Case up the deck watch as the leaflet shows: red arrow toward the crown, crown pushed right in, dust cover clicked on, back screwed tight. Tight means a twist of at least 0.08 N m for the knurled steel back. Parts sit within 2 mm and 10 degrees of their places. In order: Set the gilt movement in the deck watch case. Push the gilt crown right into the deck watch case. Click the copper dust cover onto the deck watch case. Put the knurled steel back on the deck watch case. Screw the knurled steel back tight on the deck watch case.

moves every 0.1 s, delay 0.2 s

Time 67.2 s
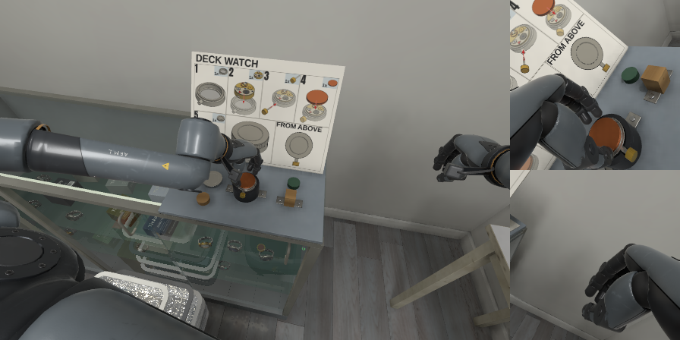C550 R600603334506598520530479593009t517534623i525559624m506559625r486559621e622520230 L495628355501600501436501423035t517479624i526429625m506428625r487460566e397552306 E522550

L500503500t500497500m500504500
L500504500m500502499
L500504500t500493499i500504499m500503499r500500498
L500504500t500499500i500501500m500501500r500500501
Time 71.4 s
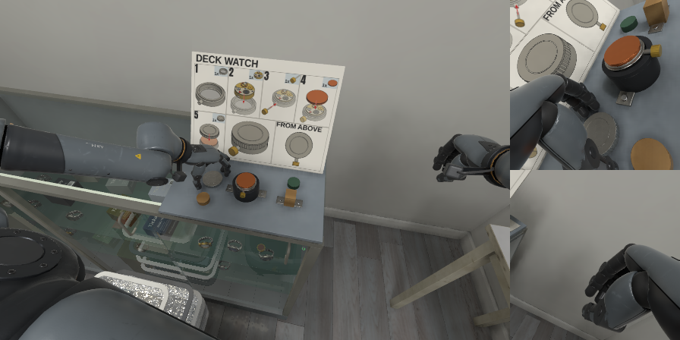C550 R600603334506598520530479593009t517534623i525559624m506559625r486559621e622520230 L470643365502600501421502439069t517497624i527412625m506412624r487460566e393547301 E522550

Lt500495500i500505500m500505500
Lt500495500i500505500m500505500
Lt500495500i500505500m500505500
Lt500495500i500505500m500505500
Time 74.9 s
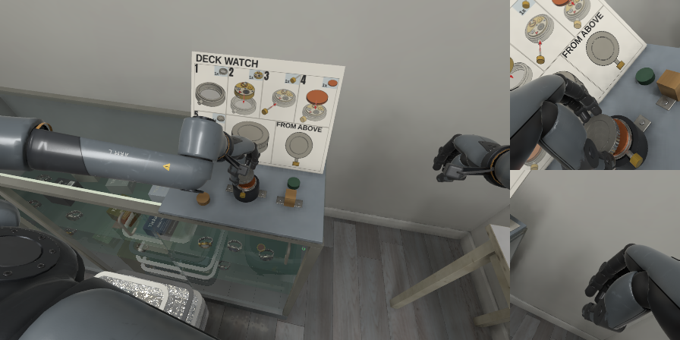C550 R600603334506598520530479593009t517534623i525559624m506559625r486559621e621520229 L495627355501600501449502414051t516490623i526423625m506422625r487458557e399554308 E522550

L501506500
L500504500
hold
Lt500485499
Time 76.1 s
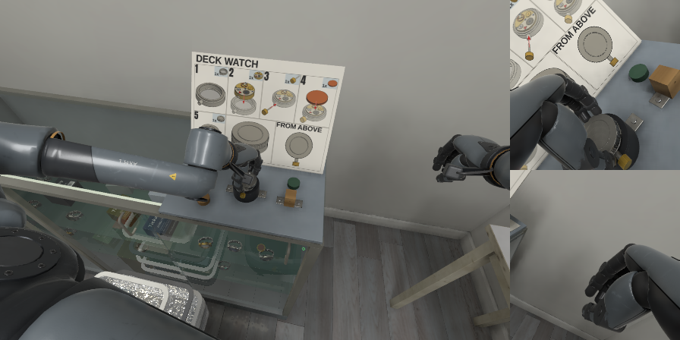C550 R600604334506598520530479593009t517534623i525559624m506559625r486559621e622520230 L496631355501600501449502414051t517490624i526423625m506422625r486457556e400556309 E522550

L500501499500525500500
L500502498499537500500
Re500500500 L499502499499539500500e505474505
L499501499500534499500
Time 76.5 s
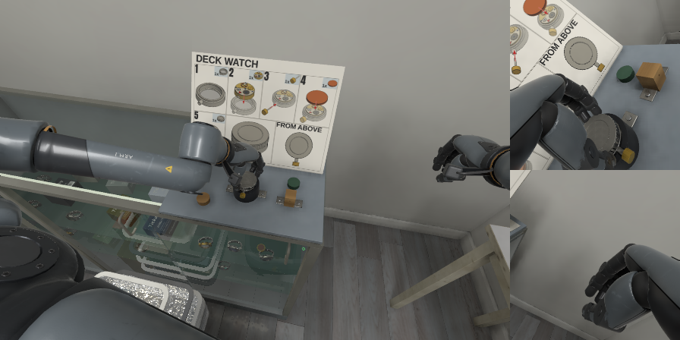C550 R600604334506598520530479593009t517534623i525559624m506559625r486559621e622520230 L496631355501600501422501437051t516490624i526423625m506422625r486457556e399551308 E522550

L499501500500530500500
L499501500500528500500
L499501500499529500500
L499501500499532500500e509513510
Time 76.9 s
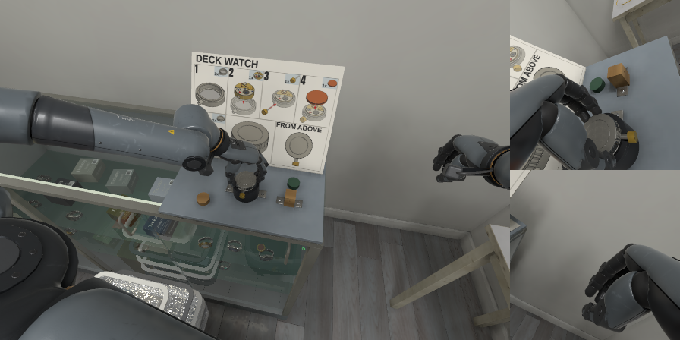C550 R600604334506598520530479593009t517534623i525559624m506559625r486559621e621520230 L496631355502600501402502479051t517490624i526423625m506422625r486457556e403543312 E522550

L500501499499535500500e508526510
L499501499499539500500
L499501500499546500500
L499500500499552500500
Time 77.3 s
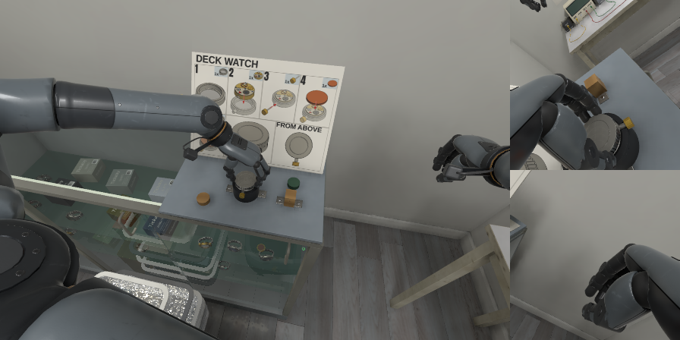C550 R600604334506598520530479593009t517534623i525559624m506559625r486559621e622520230 L496632354502600500404502529051t517490624i526423625m506422625r486457556e407550316 E522550

L499500500499555500500
L499500500499548500500
L500500500500527500500e523505512
hold
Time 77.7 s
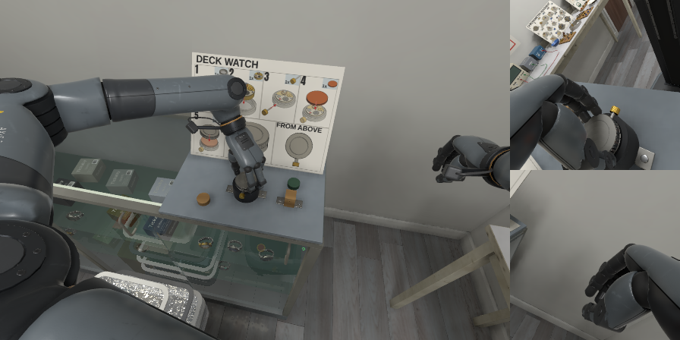C550 R600604334506598520530479593009t517534623i525559624m506559625r486559621e621520230 L495632354502600498450502586051t517490624i526423625m506422625r486457556e421558324 E522550

hold
hold
L500500500500499501500t500491500i500504500m500505499
Lt500499500i500501500m500501500
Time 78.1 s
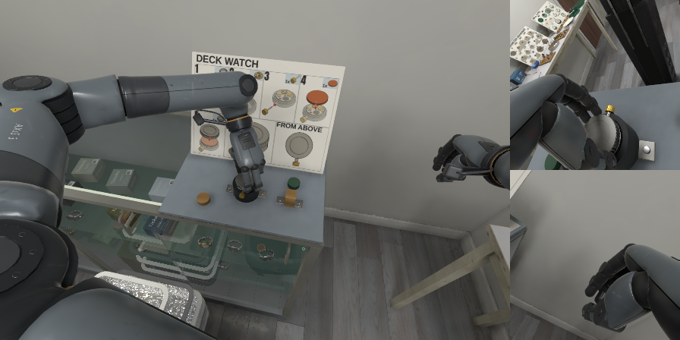C550 R600603334506598520530479593009t517534623i525559624m506559625r486559621e622520230 L496631354502600499456502590051t517490624i526423625m506422625r486457556e423558326 E522550

L500500500500499500500t500501500i500499500m500499500
L500500500500495500500t500501500i500498500m500498500
L500501500500479500500t501502500i500498500m500498500
L501501500500462500500t501502500i500497500m500497500
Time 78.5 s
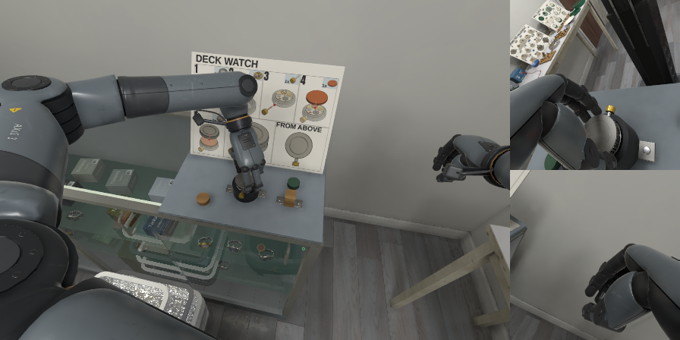C550 R600604334506598520530479593009t517534623i525559624m506559625r486559621e621520230 L495631354501600499453502588055t517492624i526422625m506420625r486457556e422558325 E522550

L500500500500454500500t500505500i501492500m500493500r500501503
L500499499500452500500t500503500r500501505e469480480
L500499499500453500500t499500500r500501505
L501500501500454500500r500501506
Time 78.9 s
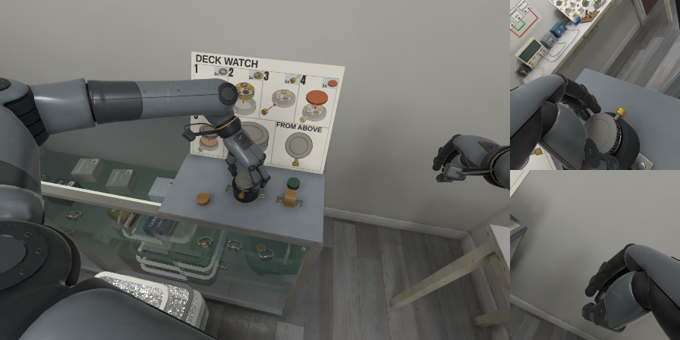C550 R600603334506598520530479593009t517534623i525559624m506559625r486559621e622520229 L496632354501600499410501544065t517496624i527415625m506414625r487458559e410553318 E522550

L501501501500459500500r500501505
L501500501501466500500t500499500r500501504
L501499500501470500500
L501499499501469499500r500500501e487513487
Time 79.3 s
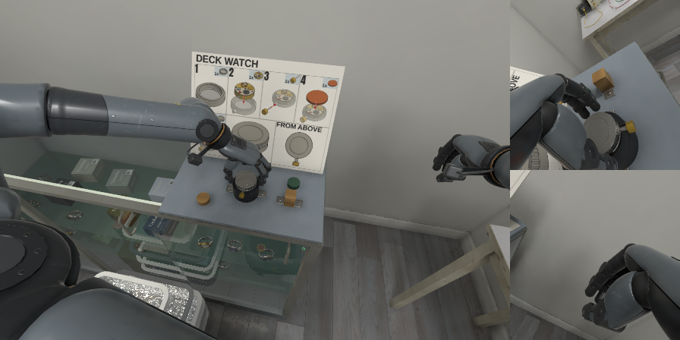C550 R600603334506598520530479593009t517534623i525559624m506559625r486559621e621520230 L496632355501600500401501487065t517494624i527413625m506413625r487459565e402546312 E522550

Re500499500 L501500499501468499500r500500501e486526485
L500500500501467499500e489532486
L500500501501462500500
L500500502501457500500
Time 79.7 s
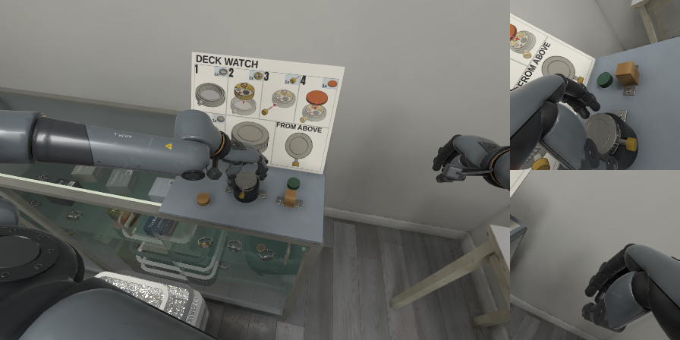C550 R600604334506598520530479593009t517534623i525559624m506559625r486559621e622520230 L496632355501600500417501444065t517494624i527413625m506413625r487460567e398555306 E522550

L501499502501468500500
L501499501501486500500
hold
hold
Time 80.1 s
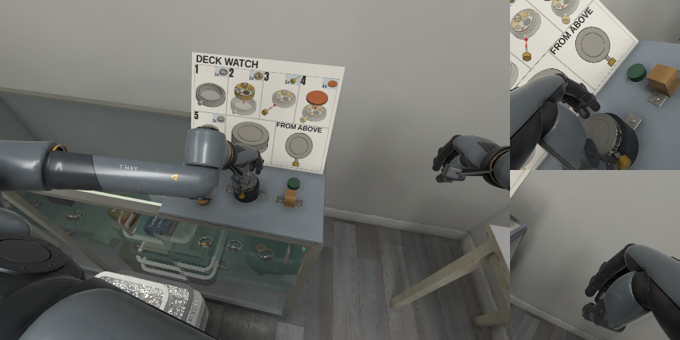C550 R600604334506598520530479593009t517534623i525559624m506559625r486559621e621520230 L496632355501600501449502414065t517494624i527413625m506413625r487460567e398564306 E522550

Lt500498500i500501500m500502500
L500500500500502500500t500495500i500504500m500505500
hold
L500500500500502500500t500495500i500505500m500505500
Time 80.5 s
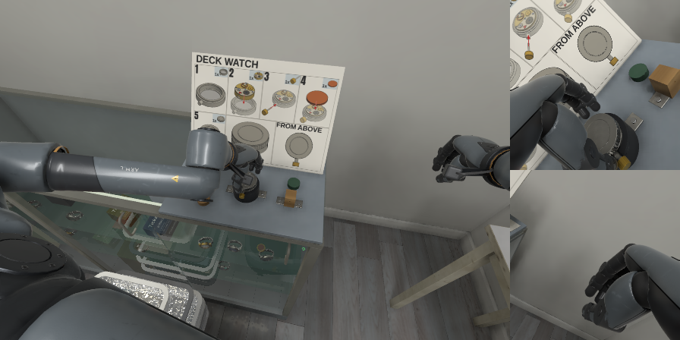C550 R600604334506598520530479593009t517534623i525559624m506559625r486559621e622520230 L496632355501600501448502415062t517493624i527414625m506415625r487460567e398564306 E522550

L500499500500505500500t500501500i500505500m500505500
L500499500500510500500i500505500m500505500
L500501500500523500500i500505500m500505500
L500502498499536500500i500505500m500500499e498471503
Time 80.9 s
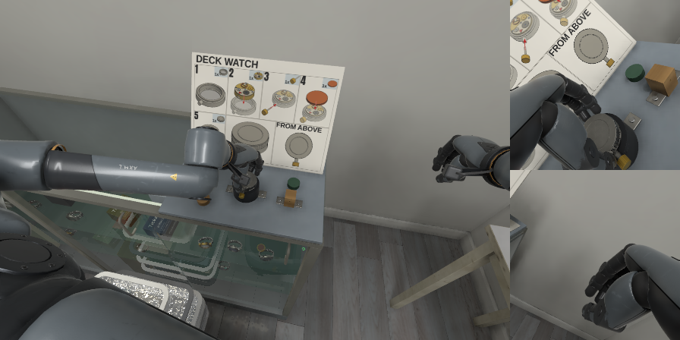C550 R600604334506598520530479593009t517534623i525559624m506559625r486559621e621520230 L496632355501600501441502419055t517492624i527421625m506421625r487460567e398562305 E522550

L499500498500540500500i500505500m500499500
L498499499500536499500t500496500i500501500m500502500
L498500500499533499500t501491500i500503499m500505499r500500498
L499500499499533500500t501486500i500506499m500508499r500500497
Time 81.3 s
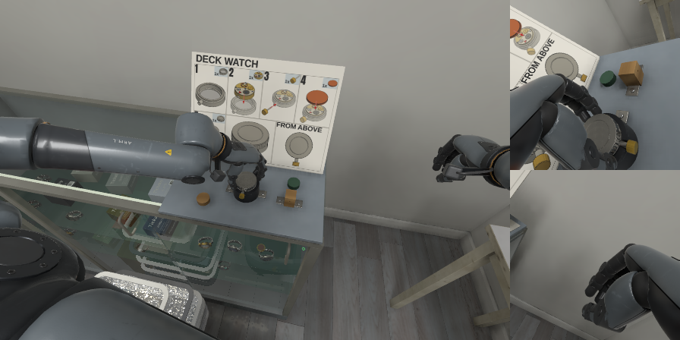C550 R600604334506598520530479593009t517534623i525559624m506559625r486559621e621520230 L496632355501600501408502460054t517493624i526423625m506421625r487460567e398551308 E522550

L499500499500535500500t500487499i499508499m500507498
L500500499500537500500t500486499i499509499m500508498r500500497e513517512
L500499499499539500500t500487499r500500497
L499499498498545500500
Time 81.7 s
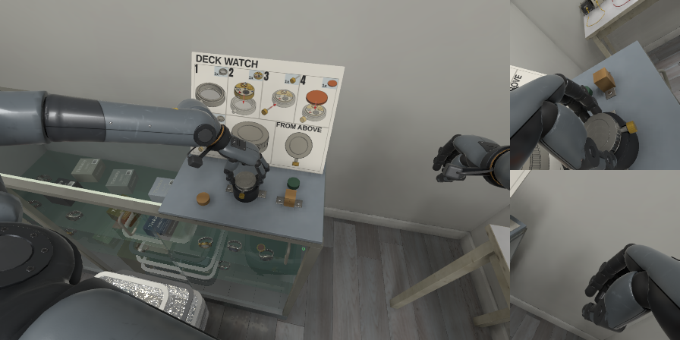C550 R600603334506598520530479593009t517534623i525559624m506559625r486559621e621520230 L496632355501600501400501509051t517491624i526423625m506423624r487460563e403552313 E522550

L499499499499552499500r500500497
L499500499499555499500
L499500499499552500500
L499499500499534501500t501486499i499507499r500499498
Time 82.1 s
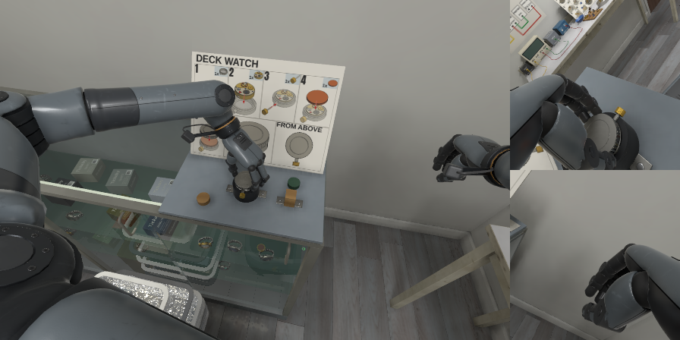C550 R600603334506598520530479593009t517534623i525559624m506559625r486559621e622520230 L496632354502600499431502573051t516491624i526424625m506423624r487460560e415561321 E522550

hold
hold
L499499499m500507499r500499498
hold
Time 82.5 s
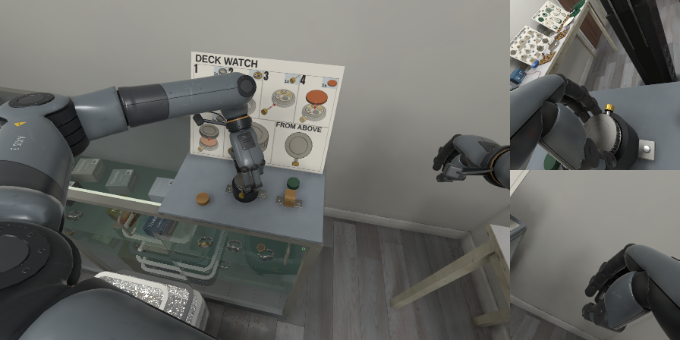C550 R600603334506598520530479593009t517534623i525559624m506559625r486559621e621520230 L495632354501600498456502590051t517491624i526424625m506423624r487459558e422564324 E522550

hold
Lt501491500i500505500m500505499
L500500500500499500500t500498500i500501500m500501500r500500501
Lt500501500i500499500m500499500
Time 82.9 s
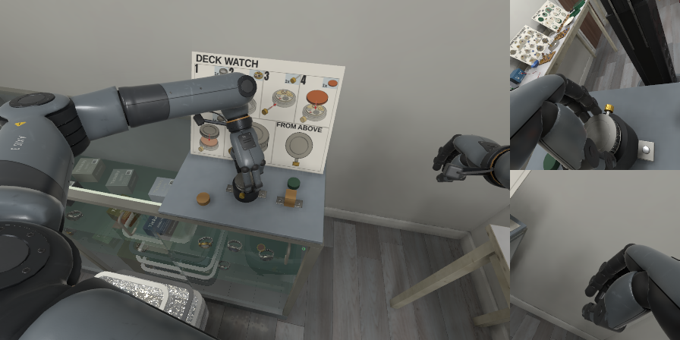C550 R600603334506598520530479593009t517534623i525559624m506559625r486559621e621520230 L495632354501600498456502590051t517491624i526424625m506423625r486458556e422564324 E522550

L500499500500496500500t500501500i500499500m500498500
L500500500500479500500t500502500i500498500m500498500
L501500499500462500500t500502500i500498500m500498500e471490485
L500500499500454500500t500506500i501491500m500492500r500501502
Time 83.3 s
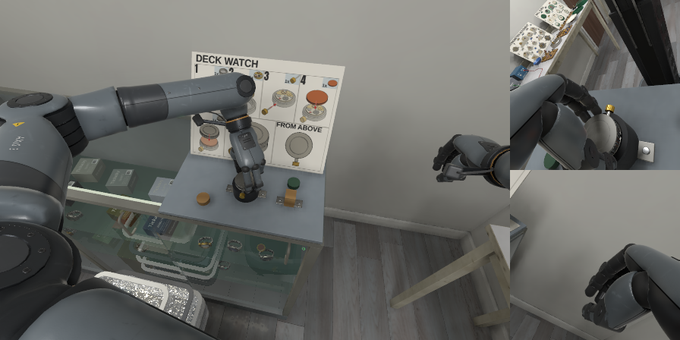C550 R600604334506598520530479593009t517534623i525559624m506559625r486559621e621520229 L495632354501600498444502583055t516493624i526422625m506421625r487458557e419563323 E522550

L500500499500452500500t500504500i501491500r500501505
L500500499500451500500t500501500i501494500r500501505
L501500500501452500500t500497500r500501506e476477481
L501500500501458500500r500501505
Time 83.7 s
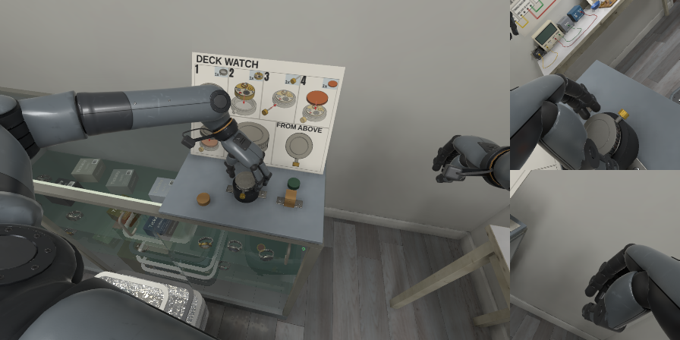C550 R600604334506598520530479593009t517534623i525559624m506559625r486559621e622520230 L496632354501600499404501528068t516497624i527413625m506413625r487459561e406557314 E522550

L502500500500464499500
Re500499500 L502500500500466499500e488503487
L502500499501466499500e488522484
Re501501500 L501500499501464500500e488536482
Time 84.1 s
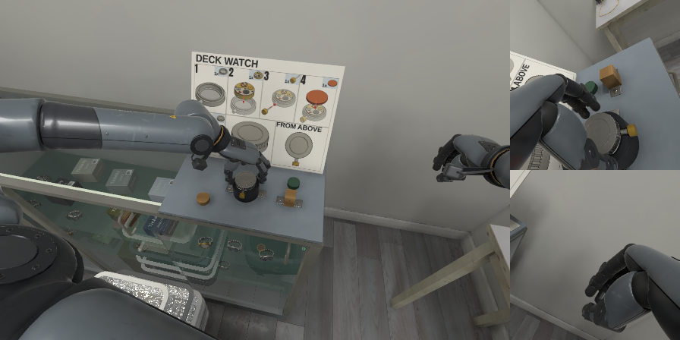C550 R600603334506598520530479593009t517534623i525559624m506559625r486559621e621520230 L496632355501600500404501472065t516495624i527413625m506413625r487460566e399552309 E522550

L500500500501460500500
L500500501501456500500
L501499502501463500500
L501499501501481500500
